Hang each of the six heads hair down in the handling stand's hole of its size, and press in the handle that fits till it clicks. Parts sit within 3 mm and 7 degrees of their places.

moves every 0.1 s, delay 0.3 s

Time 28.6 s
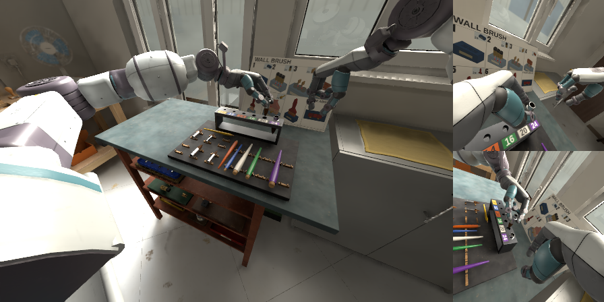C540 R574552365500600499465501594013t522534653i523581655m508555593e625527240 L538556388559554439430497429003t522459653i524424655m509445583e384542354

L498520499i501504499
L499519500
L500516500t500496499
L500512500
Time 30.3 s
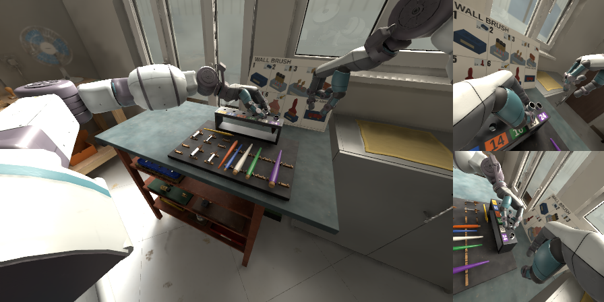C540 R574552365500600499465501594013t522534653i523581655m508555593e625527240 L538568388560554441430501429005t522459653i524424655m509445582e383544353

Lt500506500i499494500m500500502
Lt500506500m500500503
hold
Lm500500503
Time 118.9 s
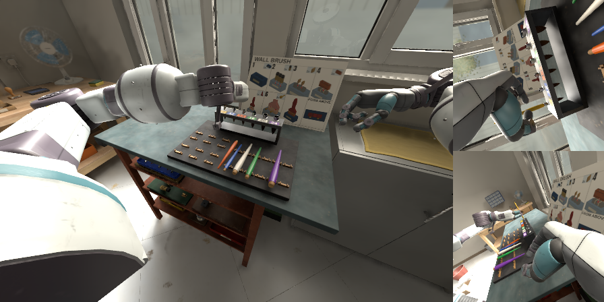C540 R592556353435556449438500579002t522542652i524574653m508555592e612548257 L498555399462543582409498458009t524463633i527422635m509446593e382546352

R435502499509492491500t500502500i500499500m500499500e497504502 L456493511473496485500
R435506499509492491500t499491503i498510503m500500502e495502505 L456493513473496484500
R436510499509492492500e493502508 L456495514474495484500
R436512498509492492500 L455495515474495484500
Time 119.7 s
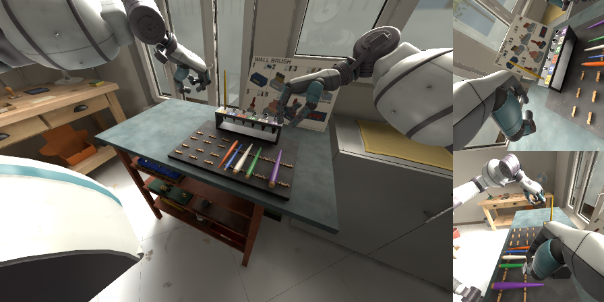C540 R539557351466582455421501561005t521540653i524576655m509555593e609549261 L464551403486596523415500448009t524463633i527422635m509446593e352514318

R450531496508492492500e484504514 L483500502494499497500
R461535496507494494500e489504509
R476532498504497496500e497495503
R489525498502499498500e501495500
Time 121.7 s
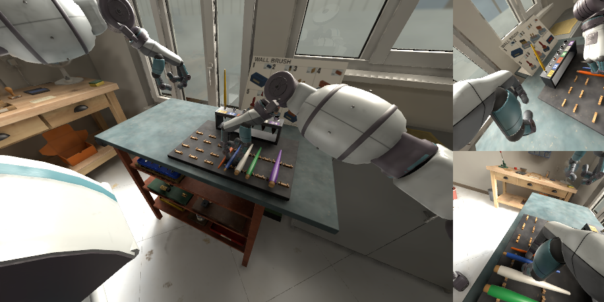C540 R506589349491595469412507546004t521540653i524574654m509555593e601554267 L450551405499600499417499445009t524463633i527422635m509446593e349514314

Rt500504500i500500501
Rt500505500i500499501
Rt500505500i500498501
Rt500505500i500502501
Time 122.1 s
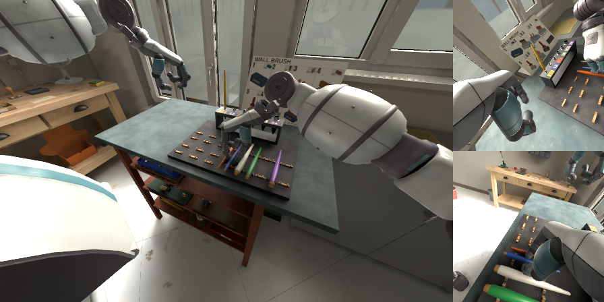C540 R507589349491595469412507546003t521541653i524574654m509555593e602554267 L450551405499600499417499445009t524463633i527422635m509446593e349514314

Rt500502499i500499499
Rt501505498i501495498m500500497
Rt501508497i502491497m500499496
hold
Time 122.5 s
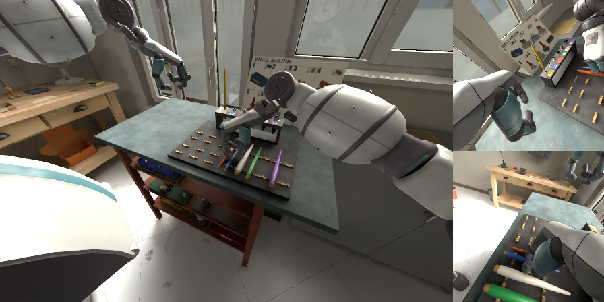C540 R507589349491595469412507546000t521544654i524573655m509555593e602554267 L450551405499600499417499445009t524463633i527422635m509446593e349514314

Ri501492498m500500496
Rt500505499i500495499m500500496
Rt500502499i500498499m500500496
Ri500498499m500500496
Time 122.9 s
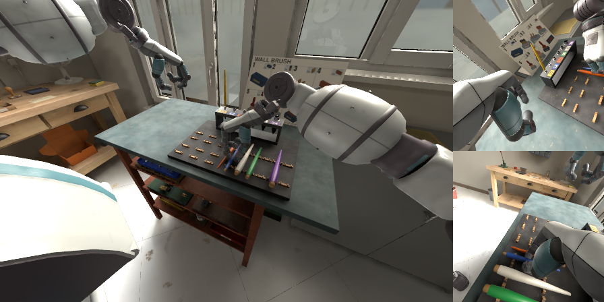C540 R506589349491595469412507546000t522545653i525571654m509554588e602554267 L450551405499600499417499445009t524463633i527422635m509446593e349514313

hold
R500493501e500492501
R499482501501500499500
R497471504507500497500
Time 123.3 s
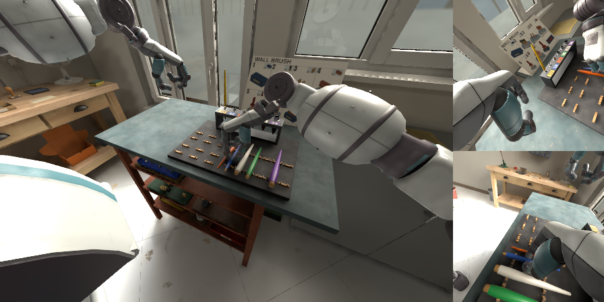C540 R506589349491595469412507546000t521544653i524572654m509554583e602554267 L450551405499600499417499445009t524463633i527422635m509446593e349514313

R495465507514500494500
R495462511521500491500e505464498
R496465514524500489500e506462496
R497467517525500489500t501504499i501497499m500500501e504466496
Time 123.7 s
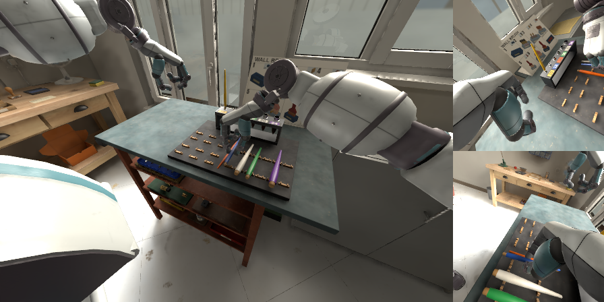C540 R506579351495598478412506547000t521544653i524572654m509554583e602546268 L450551405499600499417499445009t524463633i527422635m509446593e349514313

R497470520525500490500t501505499i501496499m500501500e503471496
R497472522526500490500t501506499i501495499m500501498e501473497
R498475524526500489500i501494498m500501497e500475497
R498476525526500489500t501507498i501493498m500500497
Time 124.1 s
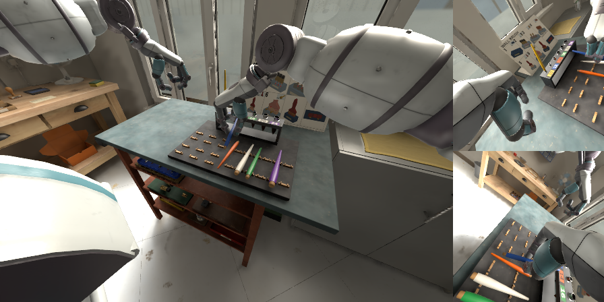C540 R505564360511598514413503549000t522544653i525572654m509555583e604531266 L450551405499600499417499445009t524463633i527422635m509446593e349514314

R498478526526500489500i501492498m500500498
R499481528526500489500t501508498m500500498
R501483530526500489500
R502486532526500489500i501492497
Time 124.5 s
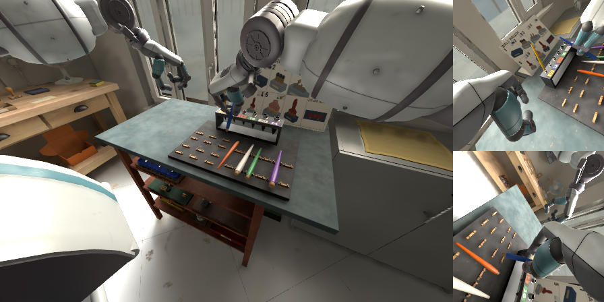C540 R505554372526584549413499549000t522545653i525571654m509555580e603522266 L450551405499600499417499445009t524463633i527422635m509446593e349514314

R502490534526500489500
R504496534525500490500e495511506
R506501533523500491500e496511505
R507505528517500493500e497517505
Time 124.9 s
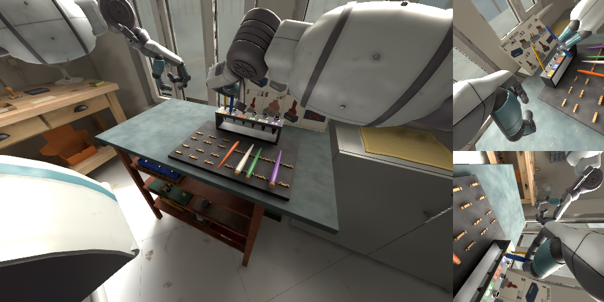C540 R506546387537555575412494548000t521545653i525571654m509555579e601524268 L450551405499600499417499445009t524463633i527422635m509446593e349514314

R506510521509500496500e497519505
R505509512504500498500
R502504505t501506498i500495498
Rt501503499i500497499m500500501
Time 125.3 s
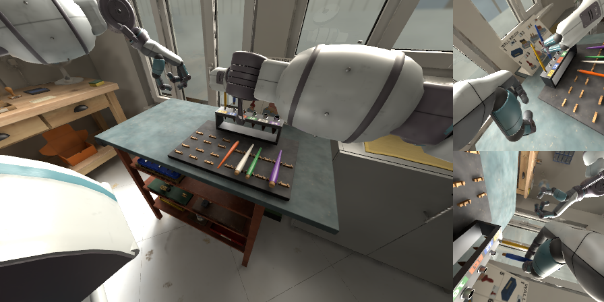C540 R508546399541532585412492546000t521545653i525571654m509555579e598528270 L450551405499600499417499445009t524463633i527422635m509446593e349514313

Rm500500502
Rm500499503
R501500500m500499503
Rm500500503
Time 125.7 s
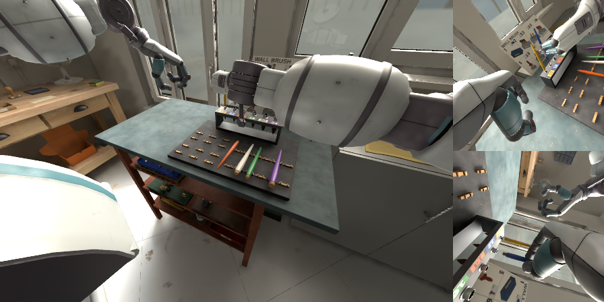C540 R509547400541531586411492546000t522544653i524572654m509555580e598530271 L450551405499600499417499445009t524463633i527422635m509446593e349514314

hold
hold
R500503500
R500506500
R500508500
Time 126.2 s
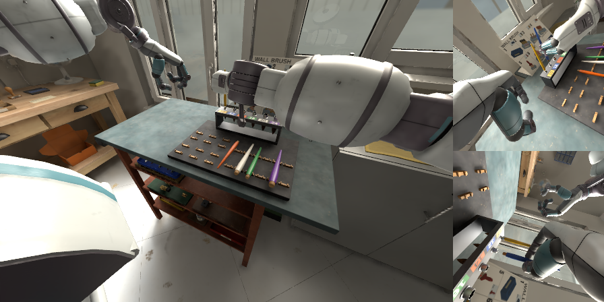C540 R509547400541531586411492546000t522544653i524572654m509555583e598530271 L450551405499600499417499445009t524463633i527422635m509446593e349514313

R500508500
R500506500
hold
hold
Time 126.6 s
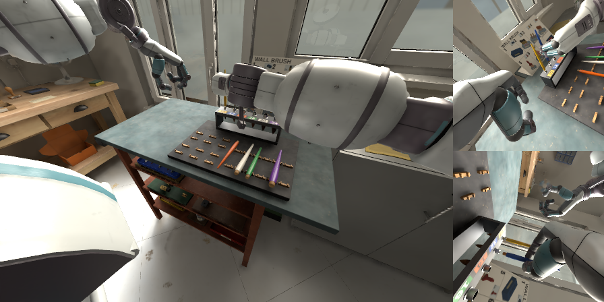C540 R509549400541531586411492546000t522544653i524572654m509555583e599533271 L450551405499600499417499445009t524463633i527422635m509446593e349514313

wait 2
R499500500
hold
R499502499
R500504499
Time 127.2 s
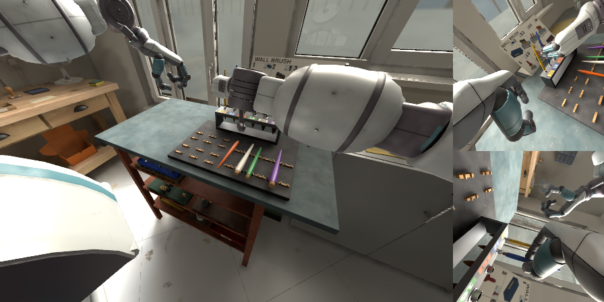C540 R509550400541531586411492546000t522544653i524572654m509555583e598533271 L450551405499600499417499445009t524463633i527422635m509446593e349514313

R500507500
R500508501
R500506500
hold
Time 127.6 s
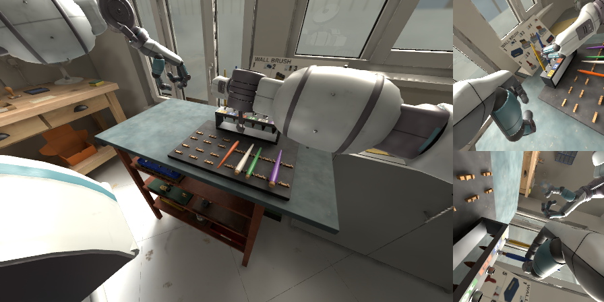C540 R508551400541531586411492546000t522544653i524572654m509555583e599535271 L450551405499600499417499445009t524463633i527422635m509446593e349514313

hold
hold
hold
R500501501t500501500i500498500
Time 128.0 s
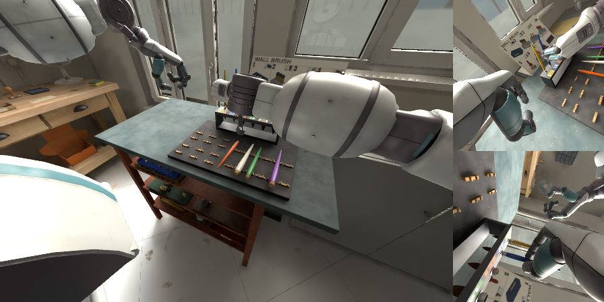C540 R508553400541531586411492546000t522544653i524572654m509555583e599536271 L450551405499600499417499445009t524463633i527422635m509446593e349514314

Rt501500500i500499500
R500502500t500499500i500501500
hold
Rt500499500i500501500
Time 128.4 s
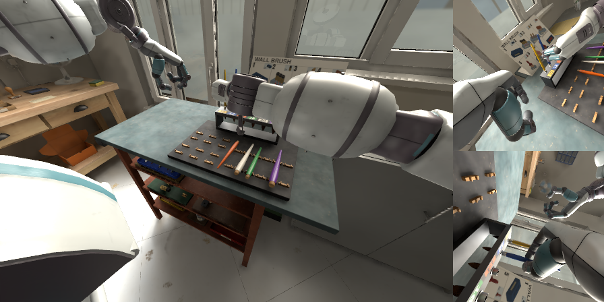C540 R508553400541531586411492546000t521544653i524572655m509555583e598536271 L450551405499600499417499445009t524463633i527422635m509446593e349514314

Rt500499500i500502500
Rt500496500i499504500
hold
Rm500500503
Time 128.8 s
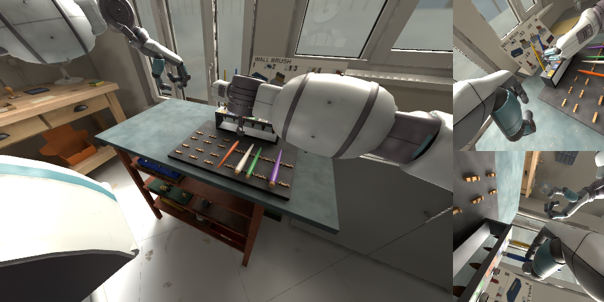C540 R508554400541531586411492546001t521543653i524573655m509555584e599536271 L450551405499600499417499445009t524463633i527422635m509446593e349514313

Rt500498500i500502500
R496498491499500501500
R492495481497500501500m500500503e503490497
R490494476496500502500e504486496
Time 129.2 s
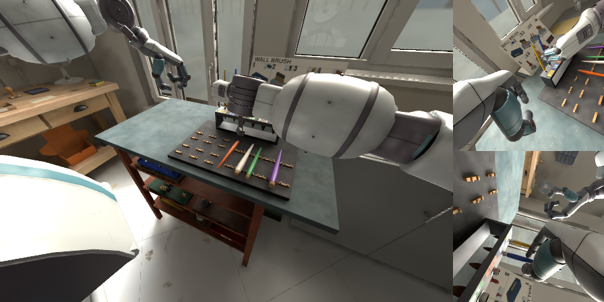C540 R508553400541531586411492546007t521539653i523577655m509555585e599536271 L450551405499600499417499445009t524463633i527422635m509446593e349514313

R491495478495500503500m500500503
R494498486495500503500m500500503
hold
R500500500m500500502
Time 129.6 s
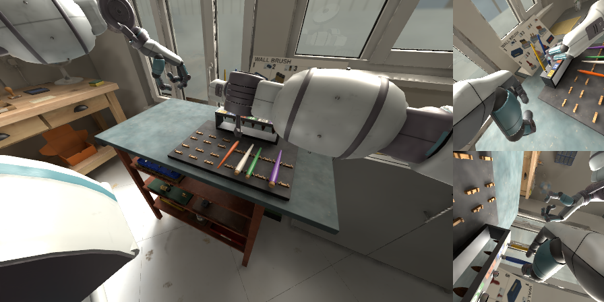C540 R505552392540535584412492546008t521538653i524578655m509555588e600532269 L450551405500600499417499445009t524463633i527422635m509446593e349514314

Rm500500502
hold
Rt500496501i499505501
Rt500482503i498521503
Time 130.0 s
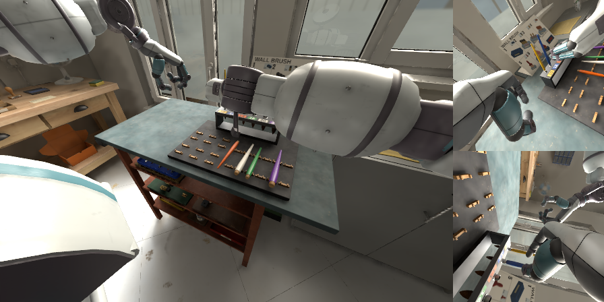C540 R504552389540539583412491546008t521538653i524578655m509555591e600531269 L450551405499600499417499445009t524463633i527422635m509446593e349514313

Rt500465503i498534502
Rt501460500i499543497
Rt501465496i500532495
hold
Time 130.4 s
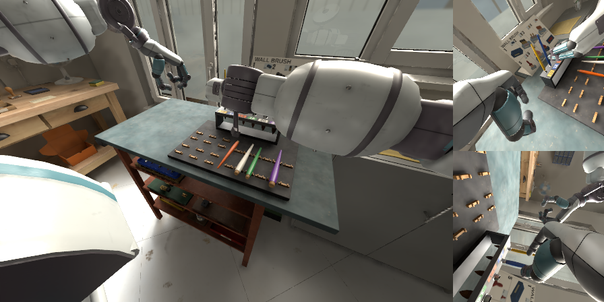C540 R504552390540539583412491546034t521522656i522598658m509555592e600531269 L450551405499600499417499445009t524463633i527422635m509446593e349514313

Rt500490497
hold
Rt500503501i500499500
R500497497499500501500t500507501i500496501
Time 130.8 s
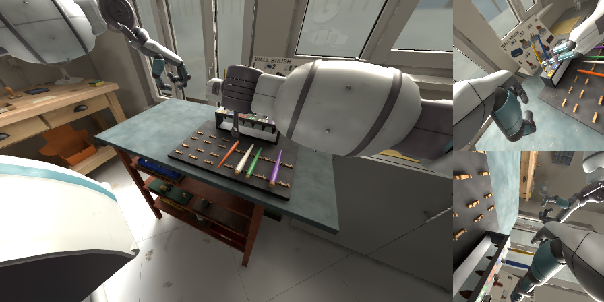C540 R504552390540539583412491546084t522488652i522629653m509555592e600531269 L450551405499600499417499445009t524463633i527422635m509446593e349514313

R500494494497500502500t500511501i500493502
R500493492496500502500t500512500i500491501
R500494490494500503500t499511500i499489501
R500500488492500504500t499511500i499489500
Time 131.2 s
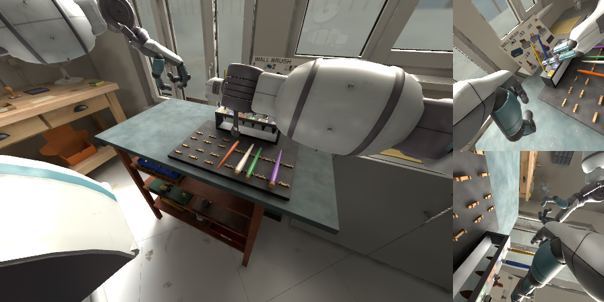C540 R504551388539541582412491546076t522494653i522626654m509555592e601530269 L450551405499600499417499445009t524463633i527422635m509446593e349514313

R501507487489499506500t500510500i500490500
R501511486487499507500t500510496i500490500 L500500500
R501511486487500507500t501511489i500489495e505491494
R500513486486500508500t502511484i501489489e504492495
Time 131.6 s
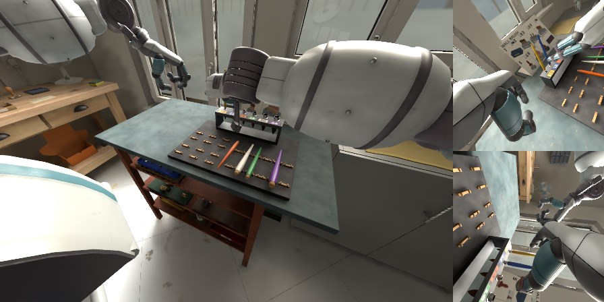C540 R504551383536553577412491547055t521508653i521612655m509555592e603526267 L450551405500600499417499445009t524463633i527422635m509446593e349514314

R500514487486500508500t502508485i503490484
R501516487486500508500t501506489i503491485
R501516488486500508500t500507495i502491491
R501517488485500508500t500509498i501491497
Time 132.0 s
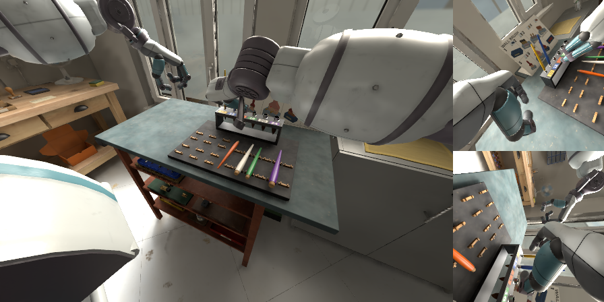C540 R504558377529570565413491549033t523522638i523596644m509555592e605523265 L450551405499600499417499445009t524463633i527422635m509446593e349514314

R501517489485499507500t500510500i501490500
R501517490486499507500t501506500i501495500
R501518490486500508500i501494500
R502519490486500508500t500499500e502511499
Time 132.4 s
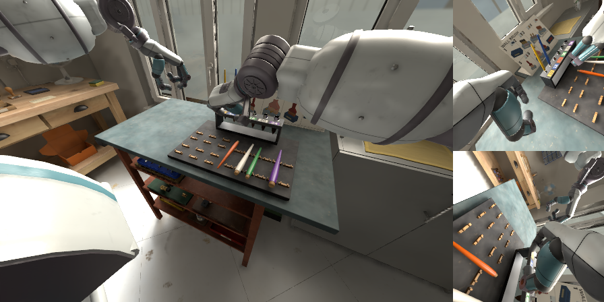C540 R504565371520585549414492550018t524531633i525585636m509555592e606526263 L450551405499600499417499445009t524463633i527422635m509446593e349514313

R502519491486500508500t500500499
R501518491486500507500t500502500
R501520492486500507500t500502500
R501519494487500507500t500501500i500498499m500499499
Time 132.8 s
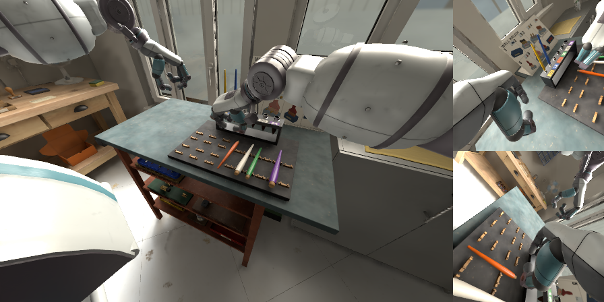C540 R504574366510595531414492551013t524533633i526579636m509555592e607531263 L450551405499600499417499445009t524463633i527422635m509446593e349514313

R502519495488500507500i500500499m500499501
R501516495490499505500t500502500i500501500
R500514496493499503500i500501500
R500513498495500502500
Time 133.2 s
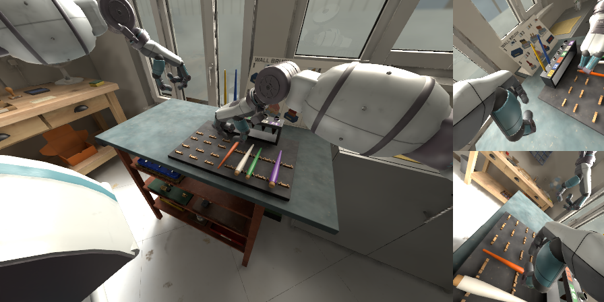C540 R504582362500599512415494553010t524535633i526578635m509554592e607540264 L450552405499600499417499445009t524463633i527422635m509446593e349514313

R500513498496500502500e500507500
R500508498
hold
hold
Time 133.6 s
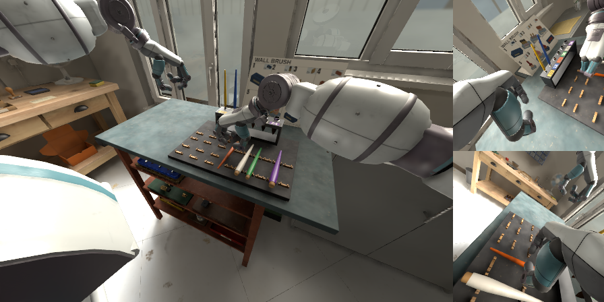C540 R504588360496600503415495552009t524537633i526579635m509554593e606545264 L450551405499600499417499445009t524463633i527422635m509446593e349514313

R500500500
hold
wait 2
R499507499499501499500
R497514499
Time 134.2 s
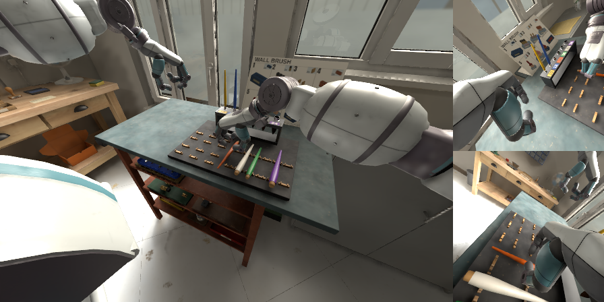C540 R504589360496600503415495552009t524537633i526579635m509554593e606545264 L450551405499600499417499445009t524463633i527422635m509446593e349514313

R497516499499501499500
R499512500
R500506500
hold
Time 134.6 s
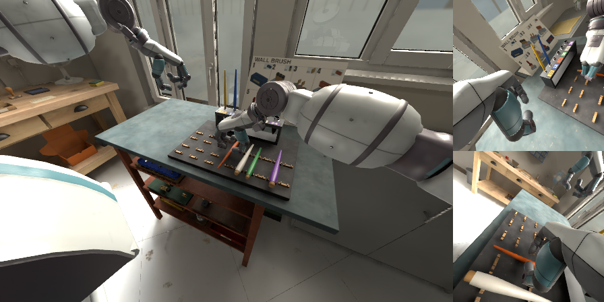C540 R504593359497600502416496553009t524537633i526579635m509554593e606546264 L450551405499600499417499445009t524463633i527422635m509446593e349514313

R500501500
R500501500
Rt500501500i500499500
Rt500504500i500495500
hold
Ri501495500
Rt500503500i501495500
